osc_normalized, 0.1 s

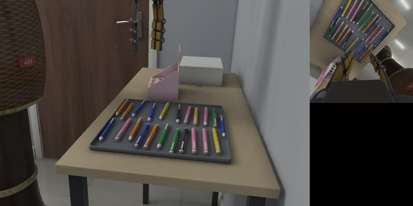R 545 107 223, -1 0 -100, -57 -82 1, 57. Base. Camera 893 -656 347, -36 87 -34, 92 39 2

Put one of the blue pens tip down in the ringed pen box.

[0.001, 0.022, -0.068, 0.003, 0.001, -0.090, 0.68, 0.000, 0.000, 0.000]
